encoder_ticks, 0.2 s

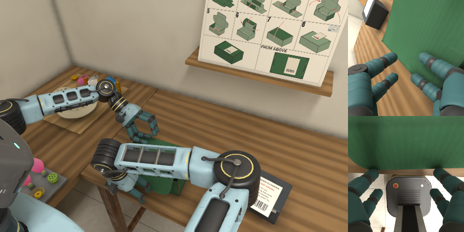R joints 92 14 -96 116 -104 87 12, 360 26 818, 22 0 -97, 1 -100 0, 81, tips 18 -48 131, 19 49 131, -19 48 131, -19 -47 131. L joints 83 37 -90 72 -42 63 135, 555 57 866, -7 -80 -60, -48 55 -68, 31, tips 18 26 131, 19 -20 130, -19 -20 130, -19 15 129. Torso joints 572. Base. Camera 18 -299 1509, 68 33 -66, 42 -91 -3
3090,2212,954,3370,865,3035,2188,81,18,-48,131,19,49,131,-19,48,131,-19,-47,131,2996,2474,1019,2864,1568,2763,3589,31,18,26,131,19,-20,130,-19,-20,130,-19,15,129,572,0,0,2048

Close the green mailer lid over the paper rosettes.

3115,2215,986,3323,903,3050,2131,78,19,-49,131,19,45,131,-19,48,131,-19,-48,131,2974,2431,1030,2766,1629,2832,3616,16,18,19,128,19,-14,128,-19,-15,128,-19,14,128,572,0,0,2048
